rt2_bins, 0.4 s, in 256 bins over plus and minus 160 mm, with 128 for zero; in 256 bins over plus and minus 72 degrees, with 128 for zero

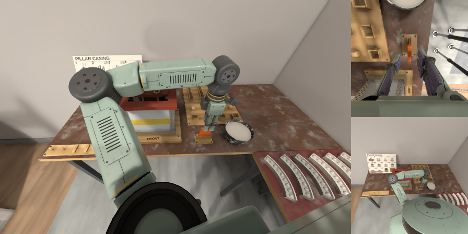R 518 -264 118, 0 0 -100, -96 27 0, 39. Base. Head -17 47. Camera 232 -24 529, 65 -20 -73, -30 -95 0

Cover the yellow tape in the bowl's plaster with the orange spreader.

0 128 128 104 128 128 129 172 128 128 128 128 128
